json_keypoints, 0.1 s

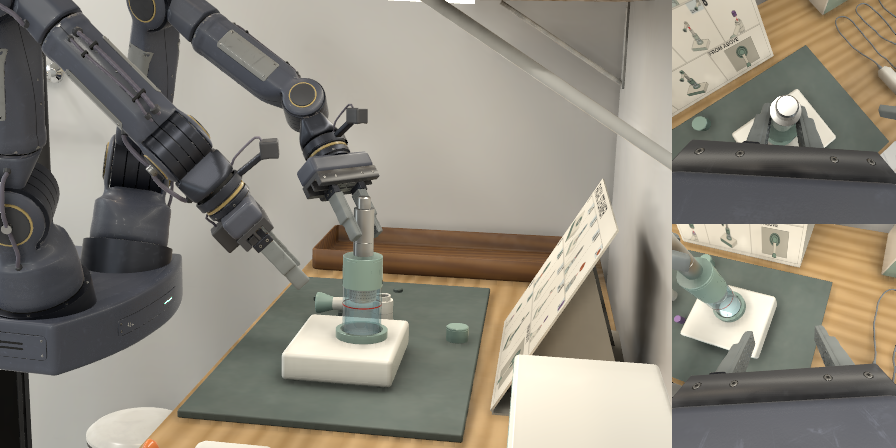R 493 -235 998, 60 29 -74, 43 -90 0, 74. L 547 -62 1021, 53 -39 -76, -59 -80 0, 29. Base. Camera 896 -1514 1343, -25 94 -21, 96 26 1
{"right": {"points": [421.1, -269.3, 1087.0, 473.3, -192.0, 998.0, 513.6, -277.3, 997.6]}, "left": {"points": [484.2, -15.6, 1111.4, 532.9, -81.6, 1020.5, 561.8, -42.5, 1020.5]}, "base": [0.0, 0.0, 0.000]}

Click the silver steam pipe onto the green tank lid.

{"right": {"points": [421.2, -269.2, 1086.9, 473.4, -192.0, 997.8, 513.8, -277.3, 997.5]}, "left": {"points": [484.3, -15.5, 1103.5, 535.5, -77.7, 1012.4, 559.0, -45.8, 1012.4]}, "base": [0.0, 0.2, 0.000]}
